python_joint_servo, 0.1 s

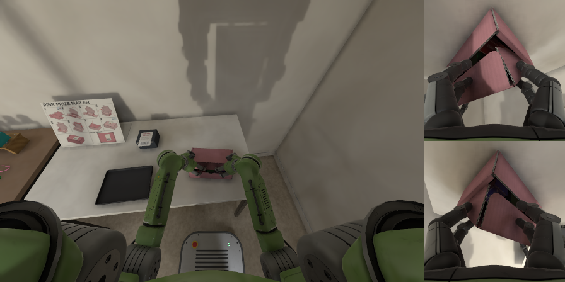R joints -12 -34 48 97 37 -95 -92, 474 -75 120, 49 25 -84, -65 74 -16, 77, tips 18 -46 147, 18 47 147, -18 50 146, -18 -46 147. L joints -7 -43 68 80 41 -90 -107, 485 84 118, 45 -31 -84, 74 66 15, 77, tips 18 46 147, 18 -48 147, -18 -51 146, -18 48 147. Torso joints 720. Base. Head 0 52. Camera 105 0 800, 62 0 -79, 0 -100 0
right.servo_j([-0.215, -0.595, 0.838, 1.702, 0.645, -1.659, -1.609])
right.gripper.move(0.077)
right.move_thumb(0.018, -0.046, 0.147)
right.move_index(0.018, 0.047, 0.147)
right.move_middle(-0.018, 0.050, 0.146)
right.move_ring(-0.018, -0.046, 0.147)
left.servo_j([-0.125, -0.750, 1.192, 1.388, 0.722, -1.568, -1.870])
left.gripper.move(0.077)
left.move_thumb(0.018, 0.046, 0.147)
left.move_index(0.018, -0.048, 0.147)
left.move_middle(-0.018, -0.051, 0.146)
left.move_ring(-0.018, 0.048, 0.147)
torso.move(0.720)
base.move(0.000, 0.000, 0.000)
head.move(0.000, 0.908)

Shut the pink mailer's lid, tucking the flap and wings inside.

right.servo_j([-0.231, -0.629, 0.761, 1.754, 0.555, -1.484, -1.689])
right.gripper.move(0.078)
right.move_thumb(0.018, -0.047, 0.147)
right.move_middle(-0.018, 0.046, 0.147)
left.servo_j([-0.124, -0.793, 1.109, 1.461, 0.662, -1.394, -1.966])
left.gripper.move(0.078)
left.move_thumb(0.018, 0.047, 0.147)
left.move_index(0.018, -0.047, 0.147)
left.move_middle(-0.018, -0.044, 0.147)
